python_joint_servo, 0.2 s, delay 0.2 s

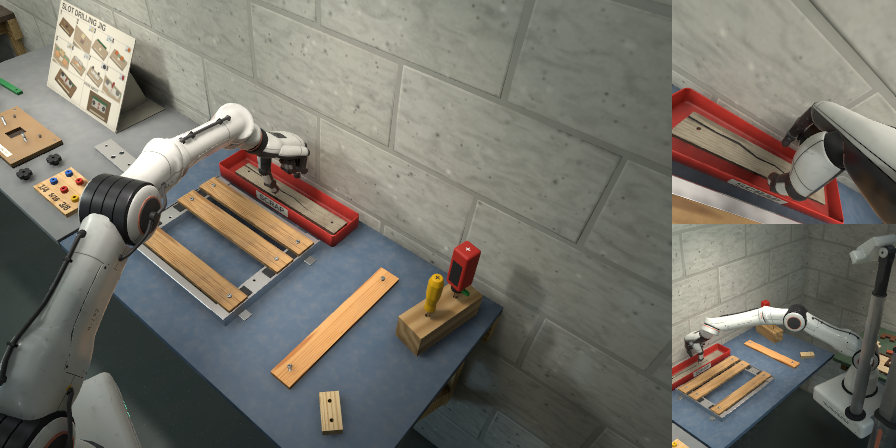R joints -42 61 50 -48 45 40, 749 527 938, 8 -3 -100, 98 20 8, 36, tips 21 27 177, 21 105 178, 9 62 94, -14 59 83, -31 58 75. Torso joints 568. Base. Camera 251 -463 1875, 39 59 -71, 84 -54 2
arm.servo_j([-0.733, 1.060, 0.868, -0.830, 0.789, 0.699])
arm.gripper.move(0.036)
arm.move_thumb(0.021, 0.027, 0.177)
arm.move_index(0.021, 0.105, 0.178)
arm.move_middle(0.009, 0.062, 0.094)
arm.move_ring(-0.014, 0.059, 0.083)
arm.move_little(-0.031, 0.058, 0.075)
torso.move(0.568)
base.move(0.000, 0.000, 0.000)

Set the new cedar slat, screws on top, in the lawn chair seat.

arm.servo_j([-0.661, 0.988, 0.938, -0.638, 0.865, 0.968])
arm.gripper.move(0.037)
arm.move_thumb(0.021, 0.026, 0.177)
arm.move_middle(0.009, 0.061, 0.105)
arm.move_ring(-0.014, 0.057, 0.093)
arm.move_little(-0.030, 0.055, 0.084)
